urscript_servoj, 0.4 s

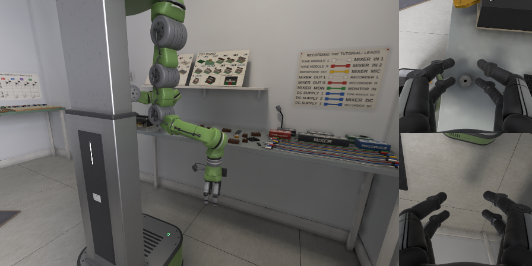R joints 101 -11 -10 105 149 101 35, 36 -435 660, 0 0 -100, 98 22 0, 60, tips 18 -38 147, 18 38 147, -18 38 147, -18 -38 147. L joints -22 -11 60 45 96 136 -32, 466 180 838, -3 57 -82, 100 5 0, 36, tips 18 26 146, 18 -26 146, -18 -25 146, -18 26 146. Torso joints 727. Base. Camera -608 -677 1107, 87 42 -24, 44 -90 2
servoj([1.7609, -0.1929, -0.1715, 1.8334, 2.5954, 1.7713, 0.6133]) # right
rq_move(134) # right
set_thumb([0.018, -0.038, 0.147]) # right
set_index([0.018, 0.038, 0.147]) # right
set_middle([-0.018, 0.038, 0.147]) # right
set_ring([-0.018, -0.038, 0.147]) # right
servoj([-0.3905, -0.1990, 1.0410, 0.7866, 1.6788, 2.3712, -0.5542]) # left
rq_move(182) # left
set_thumb([0.018, 0.026, 0.146]) # left
set_index([0.018, -0.026, 0.146]) # left
set_middle([-0.018, -0.025, 0.146]) # left
set_ring([-0.018, 0.026, 0.146]) # left
set_torso([0.727])
set_base([0.000, 0.000, 0.0000])

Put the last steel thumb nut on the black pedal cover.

set_thumb([0.018, -0.039, 0.147]) # right
servoj([-0.3733, -0.0865, 0.9100, 0.7380, 1.7157, 2.3701, -0.4230]) # left
rq_move(181) # left
set_thumb([0.018, 0.026, 0.147]) # left
set_middle([-0.018, -0.026, 0.146]) # left
set_base([0.000, 0.000, -0.0001])
